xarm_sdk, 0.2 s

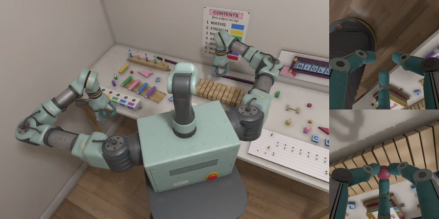R 567 -340 129, 0 0 -100, -100 3 0, 16, tips 0 -16 146, 13 8 146, -15 9 146. L 369 302 215, 0 -1 -100, 85 52 0, 29, tips 0 23 147, 19 -11 147, -20 -11 147. Base. Camera -321 78 996, 64 -5 -77, -21 -97 -10
right.set_servo_cartesian([566.9, -340.5, 128.8, 179.9, -0.2, -91.5])
right.set_gripper_position(97)
right.move_thumb(0.0, -16.1, 145.9)
right.move_index(13.2, 7.5, 146.2)
right.move_middle(-14.7, 8.5, 145.9)
left.set_servo_cartesian([368.7, 302.0, 215.0, -179.8, 0.2, 121.3])
left.set_gripper_position(176)
left.move_thumb(0.0, 22.9, 146.8)
left.move_index(19.5, -11.1, 146.8)
left.move_middle(-19.7, -11.4, 146.8)
base.move(0.0, 0.0, 0.0)

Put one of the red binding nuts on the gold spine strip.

right.set_servo_cartesian([553.9, -301.7, 129.4, 179.9, -0.2, -77.9])
right.set_gripper_position(7)
right.move_thumb(0.0, -4.2, 139.8)
right.move_index(-2.0, -1.0, 137.0)
right.move_middle(0.8, -0.2, 136.8)
left.set_servo_cartesian([368.5, 302.0, 215.2, -179.7, 0.2, 121.3])
left.set_gripper_position(178)
left.move_thumb(0.0, 22.8, 146.8)
left.move_index(19.8, -11.2, 146.9)
left.move_middle(-20.0, -11.5, 146.9)
base.move(0.1, 0.2, 0.0)
